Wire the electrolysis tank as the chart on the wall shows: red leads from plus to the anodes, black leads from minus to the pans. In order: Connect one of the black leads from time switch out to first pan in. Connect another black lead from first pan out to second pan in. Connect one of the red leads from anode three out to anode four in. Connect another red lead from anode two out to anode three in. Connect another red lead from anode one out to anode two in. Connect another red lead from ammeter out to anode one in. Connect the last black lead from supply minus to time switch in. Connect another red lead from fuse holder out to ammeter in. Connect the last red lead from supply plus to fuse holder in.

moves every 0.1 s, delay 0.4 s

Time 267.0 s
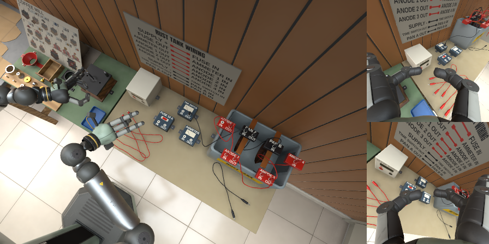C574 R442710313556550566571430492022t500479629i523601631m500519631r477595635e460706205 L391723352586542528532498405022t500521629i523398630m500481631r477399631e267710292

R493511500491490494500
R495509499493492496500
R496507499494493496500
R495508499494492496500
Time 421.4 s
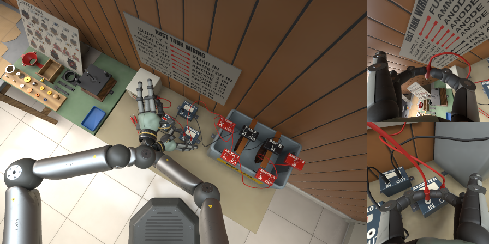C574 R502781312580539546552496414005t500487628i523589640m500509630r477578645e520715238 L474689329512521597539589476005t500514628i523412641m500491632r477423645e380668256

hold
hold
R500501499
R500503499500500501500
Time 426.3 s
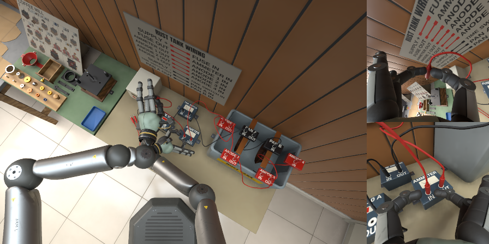C574 R496782309579539547552497415022t500479629i523603629m500519631r477600632e516716237 L474689329512521597539589476006t500514629i523412641m500491632r477423645e380668256

R486497488511502508500
R494498493514502510500
R498498496515503512500
R498498496515503512500
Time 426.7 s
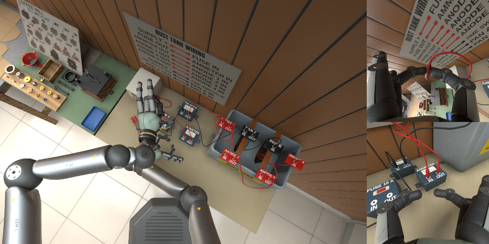C574 R482780300578540548551503414022t500479629i523603629m500519631r477600632e508717235 L474689328512521597539589476006t500514629i523412641m500491632r477423645e380668256

R497498495514503512500
R496497494513503512500
R497497495513503511500e503496504
R497497495513503512500e502495505
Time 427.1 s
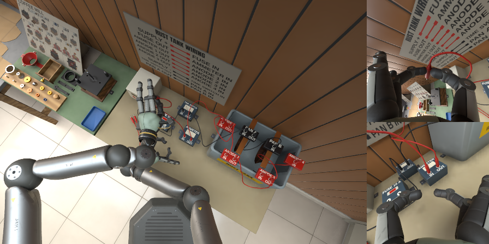C574 R479779299574541554545530416022t500479629i523603629m500519631r477600632e512717236 L474689329512521597539589476006t500514629i523412641m500491632r477423645e380668256

R497497495513503512500
R498498495513503512500
R498498495513504513500
R498497495513504514500
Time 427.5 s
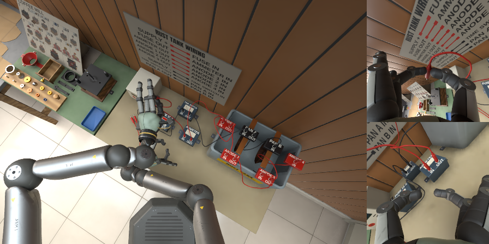C574 R477779297568543559534553422022t500479629i523603629m500519631r477600632e515716238 L474689329512521597539589476006t500514629i523412641m500491632r477423645e380668256

R498497495512503514500
R498497495512503514500 L500498497
R498497494512503514500 L497492491499501498500
R498497494512504514500r500503497 L492485483498502496500
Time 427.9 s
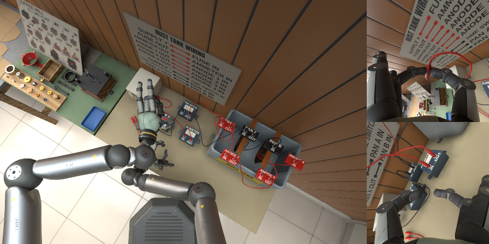C574 R476778295563544564518572433022t500479629i523603629m500519631r477600632e517714240 L474689329512521597539589476006t500514629i523412641m500491632r477423645e380668256

R498497494510504513500 L486481474497503494500
R498497495509503512500r500504496 L483479469496504491500t500493496
R498497495510503513500r500503497 L479487466495505489500t500492495m500512493
R499497495510503514500 L478501464495505489500t500491494m500514491e480548470
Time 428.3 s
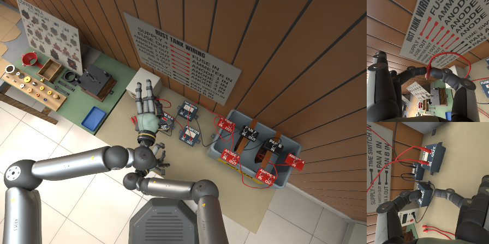C574 R475777293557545569498585447022t500479629i523603629m500519631r477600632e519711242 L473686325514522597541587474006t500514629i523412641m500491632r477423645e377673254

R499497494509503514500r500503498 L485520473495505489500t500490493m500516489e466512476
R500496495509504514500 L494536487494505489500t500489492m500518488
R500497495509504515500r500504496 L498547499493505489500t500487491m500520486
R499497495509504515500r500502498 L501550507493505488500
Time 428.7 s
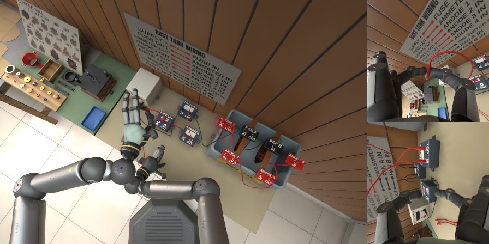C574 R474776292551545573478589460022t500479629i523603629m500519631r477599632e520709244 L463682311524526594551578465005t500514628i523412641m500491632r477423645e369697243

R500497494509504516500e504494503 L504551510492505488500e490502491
R500497493509503516500e507494503 L506549510492505489500e498512492
R500496494509503516500e508494503 L507550511492505489500e502516493
R500496495508504516500e506495503 L508549512492505489500e505518494
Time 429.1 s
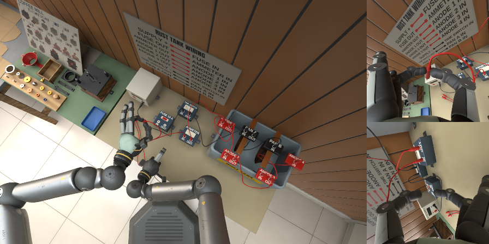C574 R473775290545545577457586475022t500479629i523603629m500519631r477602629e521706246 L462700309536529589561565454005t500514628i523412641m500491632r477423645e354688238

R501496494507504516500e506495503 L508549514491505490500e509518496
R501497494507503516500e506494503 L509549514491505490500e511517498
R500497494507503517500e506494503 L509548514491504490500e514516500
R500496494506504517500e505494503 L509547513490504490500e516516501
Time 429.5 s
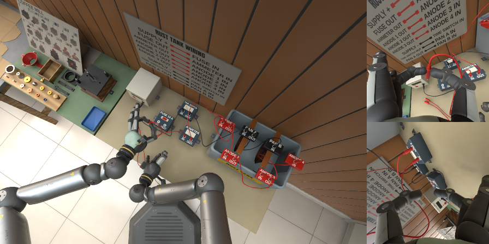C574 R472774288538545581436576488022t500479629i523603629m500519631r477603629e523703248 L465721315547533582566548443005t500514628i523412641m500491632r477423645e354694234

R501496495505503514500e504494503 L509547513490504491500e519516502
R501497496504502511500e503496502 L509548514490504491500e523516503
R501498497503502507500e503498501 L508547513489504491500e525515504
L507547513489504492500e529515505
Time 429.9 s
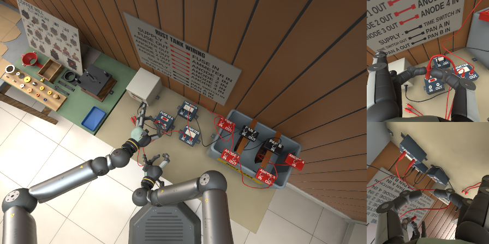C574 R472773286531545584419558499022t500479629i523603629m500519631r477603629e525699250 L469743321557536574568529433005t500514628i523412641m500491632r477422645e360702234

L505540509491504493500e527512504
L503531504493503495500
L502518502496501497500
L501506500498500499500t500491494i500501500m500515491r500501501
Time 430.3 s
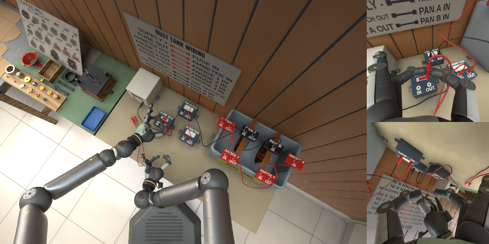C574 R472772285528545585413549503022t500479629i523603629m500519631r477603629e526697251 L472764328567538564566509425005t500514628i523412641m500491632r477422645e370708235

Lt500494496m500510494
Li500501501
Li500504502
hold
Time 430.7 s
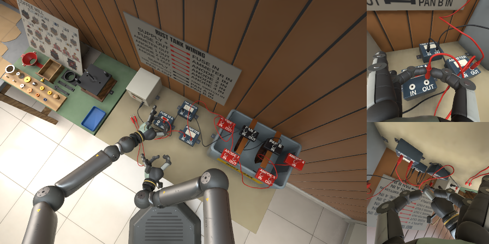C574 R472772285528545585413549503022t500479629i523603629m500519631r477603629e526697251 L474774329571539559564500423005t500514628i523412641m500491632r477422645e376711235

Li500501501r500499499
L500499500i500502501
hold
Li500499499
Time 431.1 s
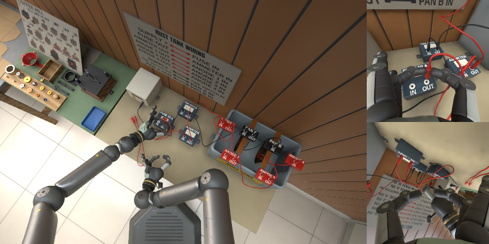C574 R472772285528545585413549503022t500479629i523603629m500519631r477603629e526697250 L473773329571539559564500423005t500514628i523416643m500491632r477423646e376711236

Li500500499
Li500501500
L501501499501500499500t500493495m500512493
L501508498505500493500t500491494i500504502m500515491
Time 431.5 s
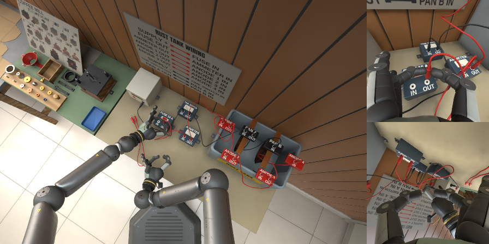C574 R472772285528545585413549503022t500479629i523603629m500519631r477603629e526697250 L473773330571539559564500423005t500514628i523418644m500491632r477422645e376711236

L501513497508500489500i500504502
L500513497505500492500t500489493m500518489
L500508498502500497500t500490494i500503501m500516490
L500503499
